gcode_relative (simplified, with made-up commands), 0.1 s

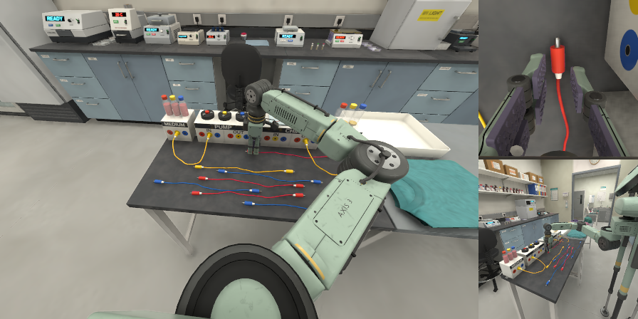R 752 -10 31, 1 0 -100, 100 -5 1, 24. Base. Head 5 47. Camera 236 7 510, 68 6 -73, 9 -100 0

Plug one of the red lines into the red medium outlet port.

G91 G1 X-0.4 Y-0.6 Z-2.1
